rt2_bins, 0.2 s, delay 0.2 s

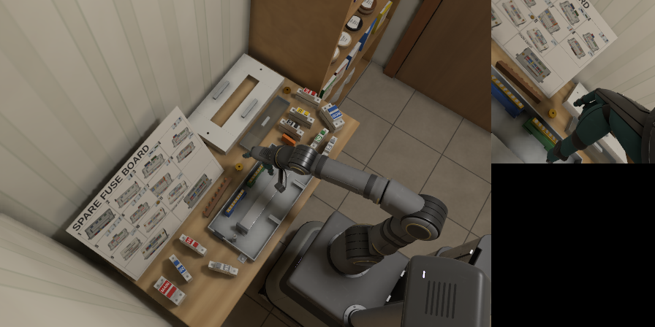R 440 -9 105, 8 0 -100, 100 2 8, 58, tips 13 -8 104, 14 86 105, 5 37 66. Base. Camera 221 409 1290, 19 -31 -93, -81 -58 3

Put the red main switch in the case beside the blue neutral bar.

0 128 140 128 128 130 128 85 128 136 129 128 124 129 128 128 128 128 128 128
